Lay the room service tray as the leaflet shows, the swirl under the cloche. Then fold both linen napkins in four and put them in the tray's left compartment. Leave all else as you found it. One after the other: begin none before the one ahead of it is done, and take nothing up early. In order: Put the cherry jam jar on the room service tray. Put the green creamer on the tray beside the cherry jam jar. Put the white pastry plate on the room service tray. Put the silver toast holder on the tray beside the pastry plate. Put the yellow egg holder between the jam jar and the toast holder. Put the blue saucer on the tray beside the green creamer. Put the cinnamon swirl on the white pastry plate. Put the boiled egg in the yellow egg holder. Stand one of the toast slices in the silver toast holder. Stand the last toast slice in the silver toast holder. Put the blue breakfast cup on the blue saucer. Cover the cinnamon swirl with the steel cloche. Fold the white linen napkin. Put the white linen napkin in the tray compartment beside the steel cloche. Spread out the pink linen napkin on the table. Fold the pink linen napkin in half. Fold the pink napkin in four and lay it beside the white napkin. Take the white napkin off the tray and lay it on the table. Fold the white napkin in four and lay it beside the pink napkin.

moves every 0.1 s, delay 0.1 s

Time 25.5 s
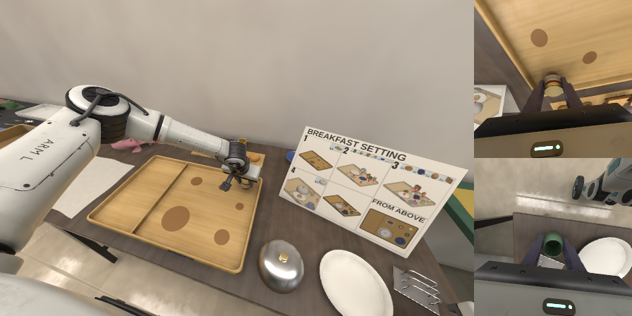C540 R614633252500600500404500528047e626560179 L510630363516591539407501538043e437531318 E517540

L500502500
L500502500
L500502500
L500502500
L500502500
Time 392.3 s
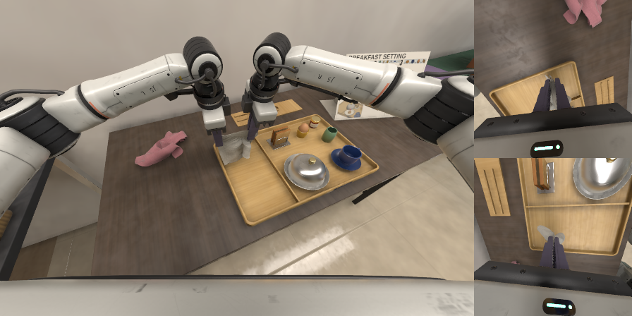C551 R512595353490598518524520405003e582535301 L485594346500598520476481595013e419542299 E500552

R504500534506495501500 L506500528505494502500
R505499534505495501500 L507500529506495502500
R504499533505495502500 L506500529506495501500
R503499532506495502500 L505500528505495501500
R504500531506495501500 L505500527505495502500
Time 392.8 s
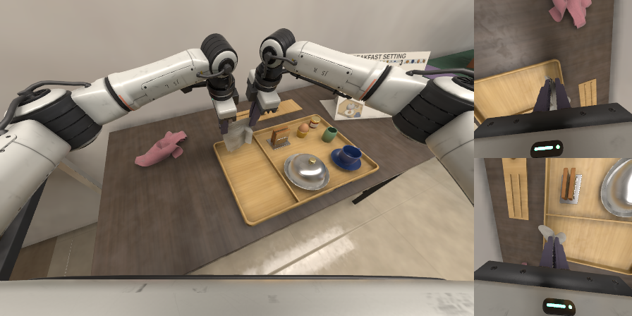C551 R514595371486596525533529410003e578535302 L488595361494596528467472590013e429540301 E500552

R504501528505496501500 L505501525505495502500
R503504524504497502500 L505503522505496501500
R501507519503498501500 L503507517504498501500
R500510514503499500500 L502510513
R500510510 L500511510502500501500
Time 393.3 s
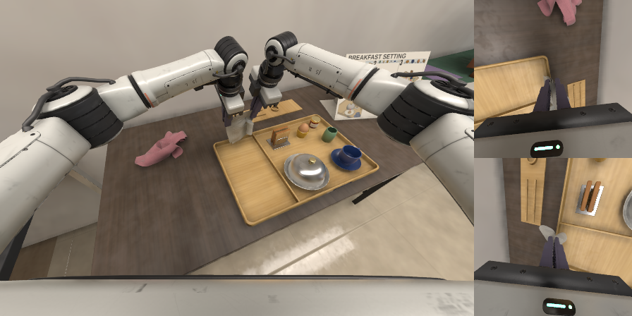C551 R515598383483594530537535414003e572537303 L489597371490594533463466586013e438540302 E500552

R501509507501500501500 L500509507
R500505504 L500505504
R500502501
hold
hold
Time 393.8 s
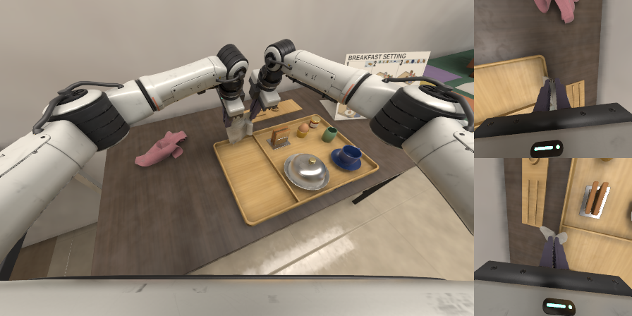C551 R515600384482593531537536414003e571539303 L490600374489593534463464586013e439541302 E500552

hold
R501503498 L501504498499500499500
R502507496499500499500 L502508495
R503511493498500499500 L503511493498500499500
R503512491498500499500 L503512491
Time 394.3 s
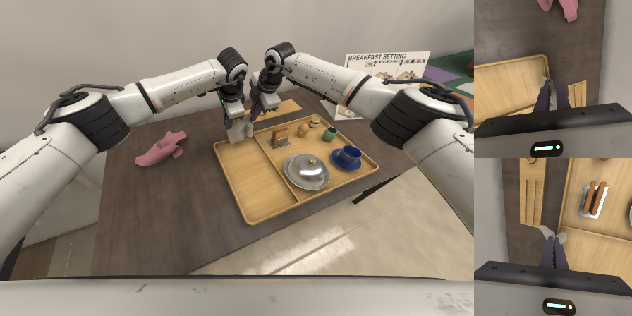C551 R516603383483594530537534414003e572540303 L490603372491594533463466586013e439542302 E500552

R505512489498500499500 L504512489498500499500
R506512488498500499500 L505512487497500499500
R506513487498500499500 L505512487497500499500
R505513487497500499500 L505512487498500499500
R505512487497500499500 L505513487498500499500
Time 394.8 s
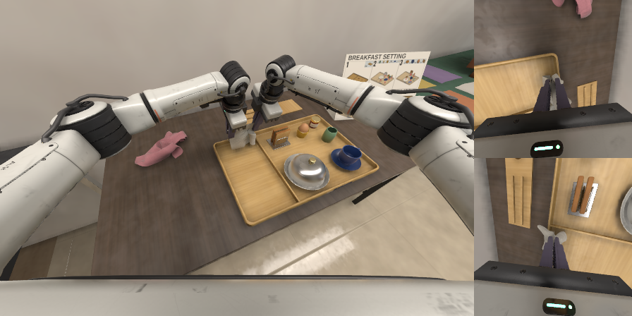C551 R518610376485595526537530412003e577543302 L493609365492595529462470588013e437546301 E500552

R505512487497500499500 L505513487497500499500
R506513487 L506512487497500499500
R506513488498500499500 L506512487498500499500e502516497
R505511489497500499500 L505512488498500500500e502519495
R505509490 L504510490498500500500e502517495
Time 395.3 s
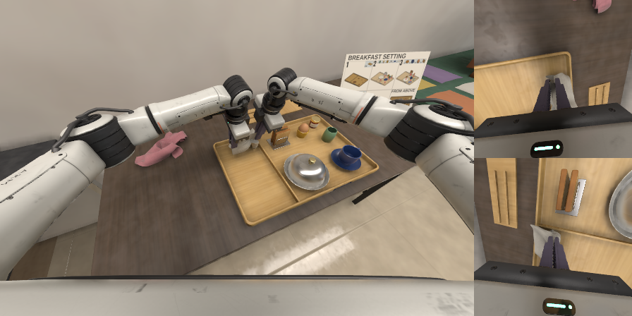C551 R522617369486597521538525411003e582546300 L496617358494597524462475589013e438553300 E500552

R504509491498500500500 L504509491498500499500e502514496
R503508492 L503508492e502511497
R503506494499500499500 L502506494499500500500e501508497
R503505495 L502505495e501506498
Le501503499
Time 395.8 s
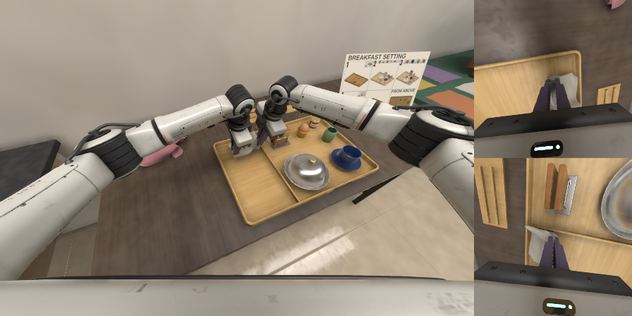C551 R523620365487597520538523410003e584547299 L498620354495597522461477589013e439559298 E500552

hold
hold
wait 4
R500500501
hold
hold
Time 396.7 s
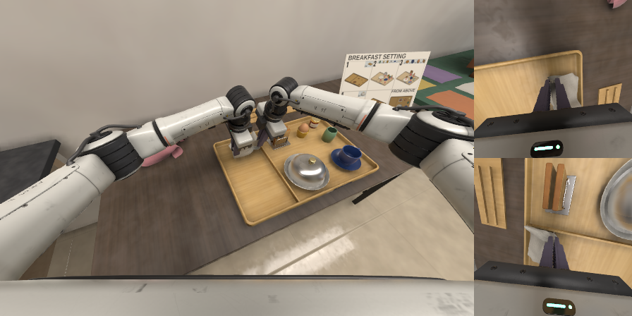C551 R523621365487597520538523410003e584547299 L498620354494597522461477589013e439559298 E500552

hold
R497500498499500500500 L497500497
R494500495 L493501495499500499500e492506498
R491501493 L490502493e489510496
R490502492499499499500 L490502492e489510495
R489502492 L489501491499500500500e488509495
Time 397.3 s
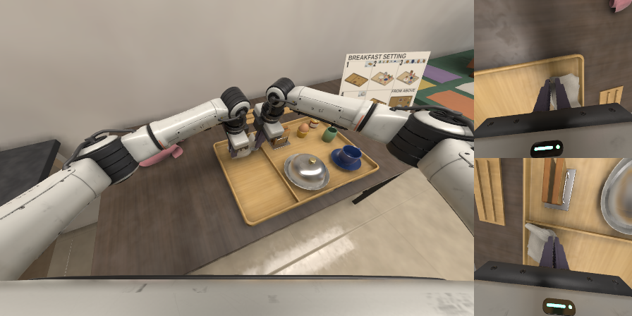C551 R520621362488598518539522410003e582548300 L494621351496598522461478590013e434562296 E500552

R488501492499500500500 L488502491e488508495
R488501491 L488502492498500500500e488507495
R490501492499500500500 L489501492e489507495
R492502493 L490501493
R493501494 L492502494
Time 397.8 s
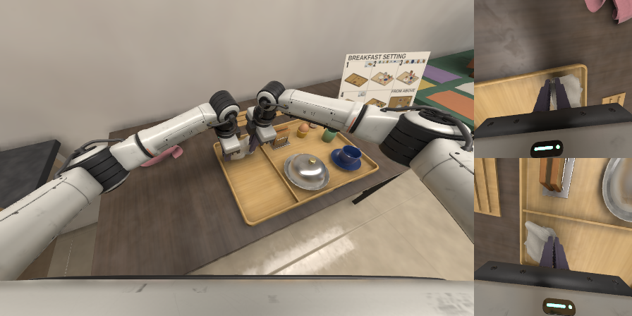C551 R514622358488598517539520410003e580548300 L488622347496598520461480590013e428566294 E500552

R494501495499500499500 L494501495499500500500
R495501497 L495501496
R497500499
hold
hold
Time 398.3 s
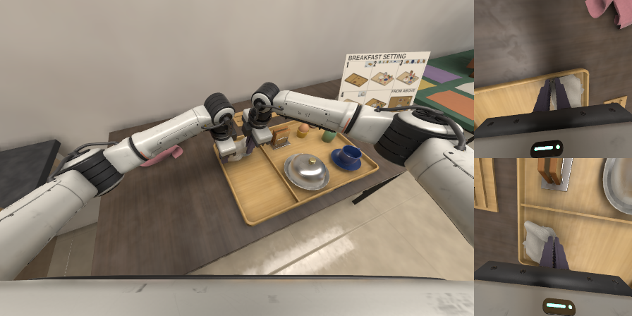C551 R512622357489598516539519410003e578548301 L486622345496598519461481590013e426567293 E500552

R505501499 L504500498e504504499
R509502497 L508501497e508507498
R512502496 L512502496e511508498
R514502496499500500500 L514503496499500500500e513507498
R516503495 L515503495e515507498
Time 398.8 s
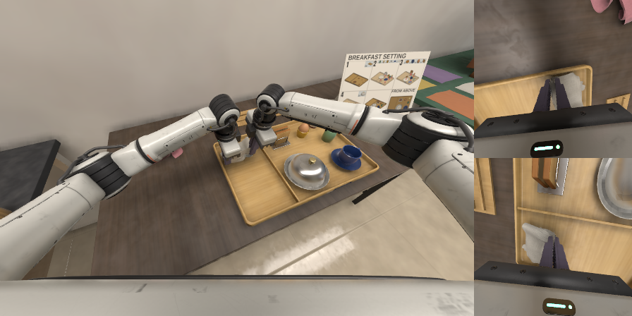C551 R516623355489598516539519410003e583548299 L491622344496598518461482590013e431570293 E500552

R517503494 L516503494e515508497
R516503492499500499500 L516503492500500499500e514509496
R514503491 L514502490499500499500e513510494
R512503488498500499500 L511503488e512513492
R510503486 L510502486499500500500e510513492
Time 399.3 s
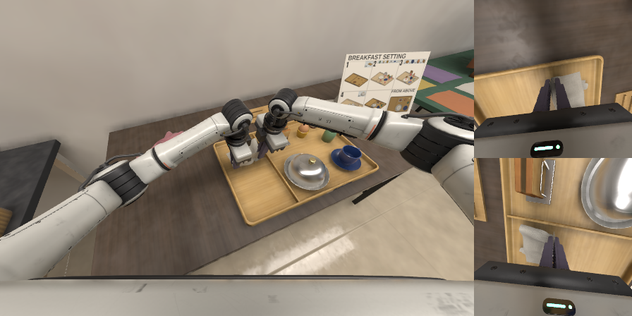C551 R524625350490599514539517409003e591549296 L499624339497599517461484591013e439575290 E500552

R509502486 L508502486499500500500e508512492
R508501487499500500500 L507502487e508511492
R506501489498500500500 L506502489499500500500e507509493
R506502491 L505501491499500500500e506507494
R505502493499500499500 L504501492e504506495
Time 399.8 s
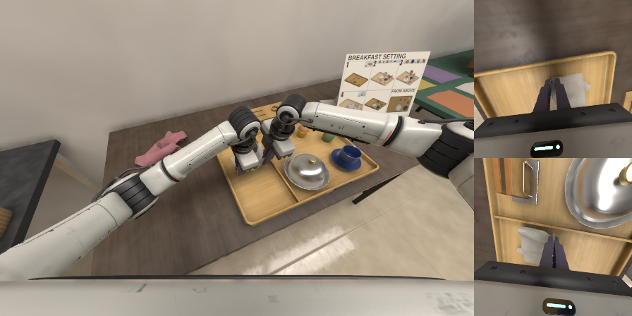C551 R528625344490599512539515409003e596549294 L503625333498599515461486591013e443581286 E500552

R504501494 L503501494499500499500e503505496
L502501496
hold
hold
R500500500
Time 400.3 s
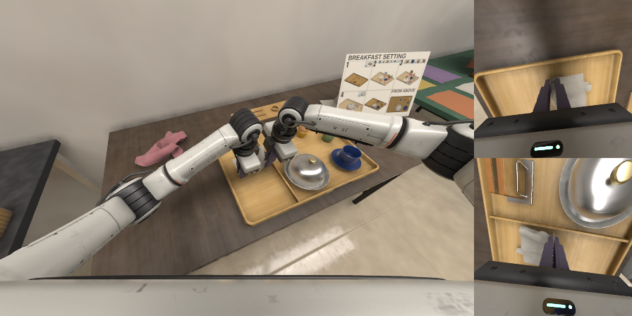C551 R529626342491599511539514409003e597549293 L504625331499599514461487591013e444582285 E500552

R500500500500500500521
hold
hold
hold
hold
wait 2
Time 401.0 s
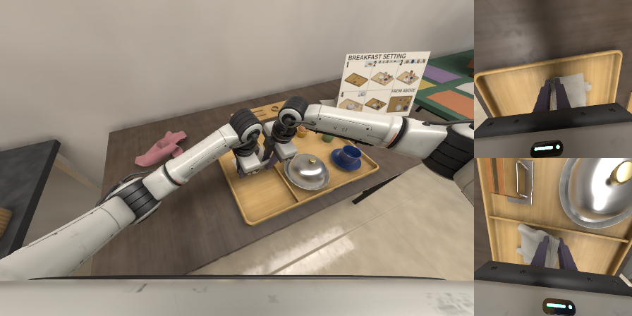C551 R529626342491599511539514409024e597549293 L504625331499599514461487591013e444582285 E500552

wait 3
R500495499
R501491499
R501489499
R501490499
R501494499
hold
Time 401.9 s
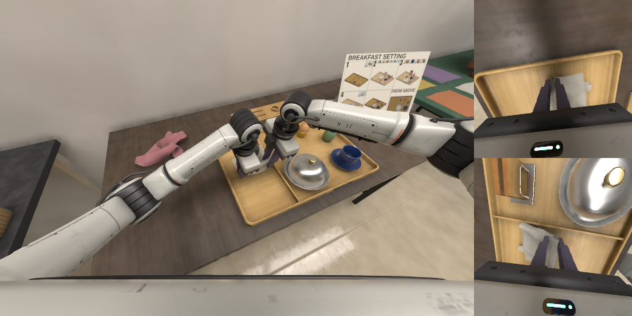C551 R530621342491599512539514409024e598547293 L504625331499599514461487591013e444582285 E500552

R500500500
hold
R500500500500500500490
R500500500500500500490
R500500500500500500490
R500500500500500500493
R500500500500500500493
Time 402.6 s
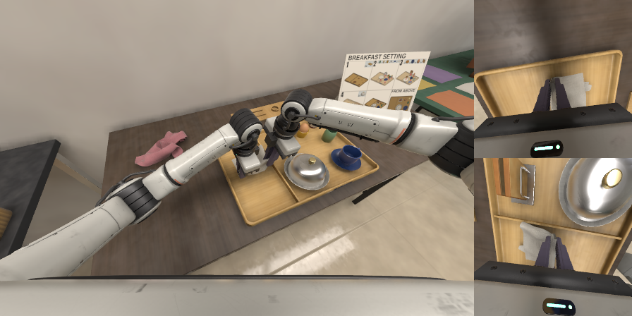C551 R530621342491599511539514409014e598547293 L504625331499599514461487591013e444582285 E500552

R500500500500500500493
R500500500500500500495
hold
hold
hold
hold
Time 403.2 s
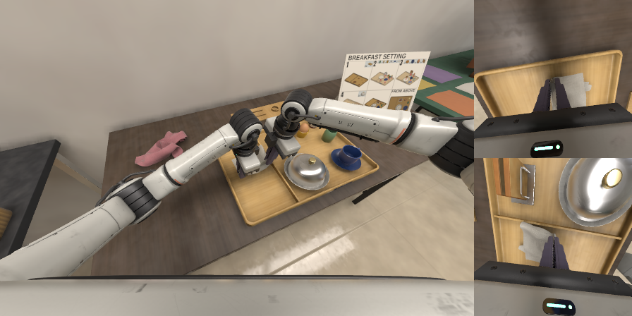C551 R530621342491599511539514409003e598547293 L504625331499599514461487591013e444582285 E500552

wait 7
R498496503 L498495504501500500500
R496491507501500500500 L496490508501500501500
R494486511502500501500 L494486511501500501500
R493483513 L493484512502500501500
R492482514502500501500e492489506 L492482514
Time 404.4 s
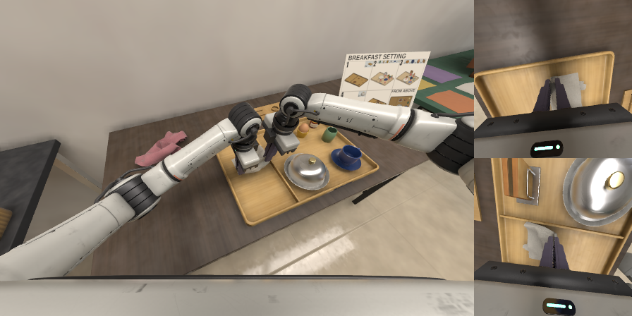C551 R528616345490599513539516409003e596545295 L502621334498599515461485591013e443579287 E500552

R492481514 L492481516502500501500
R492480515502500501500 L492480516502500501500
R492480516502500501500 L491480516502500501500
R491481516503500501500 L491481516503500501500
R491482516503500501500 L491482517503500501500
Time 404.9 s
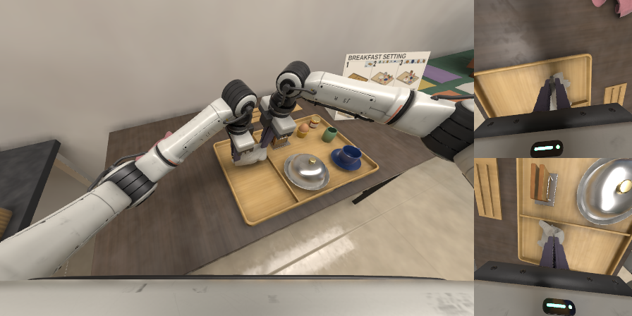C551 R523606353488598516539520410003e591540298 L497610343496598519461481590013e442572292 E500552

R490483518503500501500 L490483518503500501500e494484509
R490485519504500501500 L490485519503500501500e491481510
R489485519504500502500 L489485520504500501500
R490485519504500502500 L489485520504500502500
R490488520504500502500 L490487520504500502500
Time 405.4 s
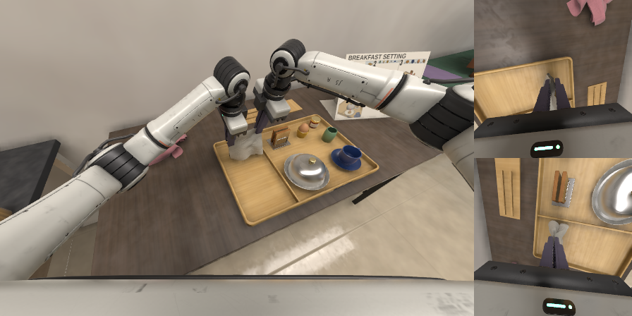C551 R518597363486596522538526411003e584536301 L492601353494597525462474589013e439563296 E500552

R489490520504500501500 L490490521504500501500
R490494519503500501500 L490495520503500501500
R491498518503500501500 L491498519503500501500
R492501517503500501500 L492500517503500501500
R494501514503500501500 L493500514503500501500
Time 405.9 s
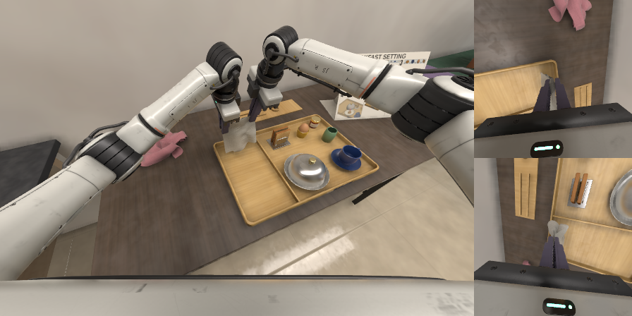C551 R512593374484595527538532413003e576535303 L486598364491595530462469587013e438559298 E500552

R495501511 L494500511
R496500509502501501500 L496500509
R497500505 L498500505501500500500
hold
L500501500
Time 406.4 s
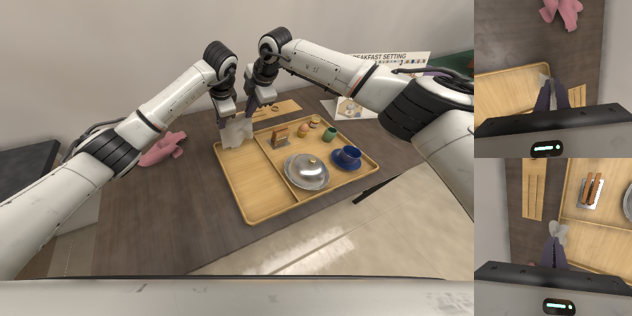C551 R510594378483594530537535414003e573535303 L484598368491594533463466586013e438558298 E500552

hold
hold
hold
hold
hold
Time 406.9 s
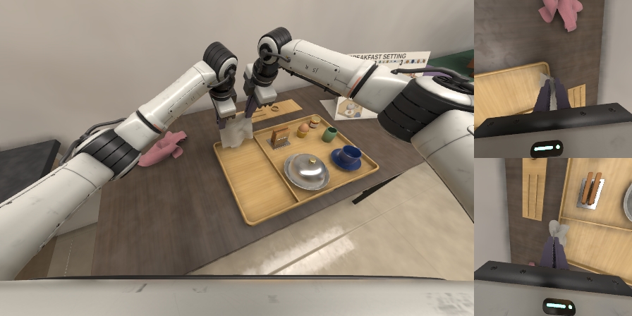C551 R510594378483594530537535414003e573535303 L484598369491594533463466586013e438558298 E500552

hold
hold
hold
hold
hold
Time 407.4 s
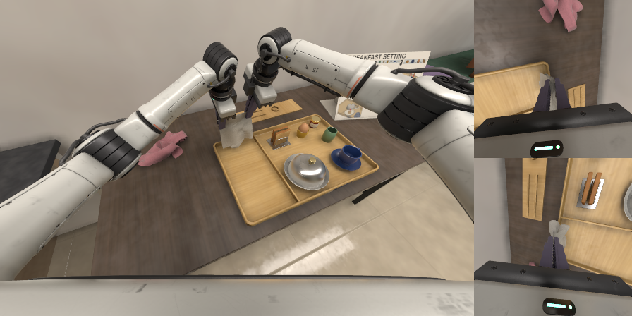C551 R510594378483594530537535414003e573535303 L484598368491594533463466586013e438558298 E500552

hold
hold
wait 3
R500497502 L499497502
R499494504501500501500 L499493504501500501500
R499492505 L499492505502500501500
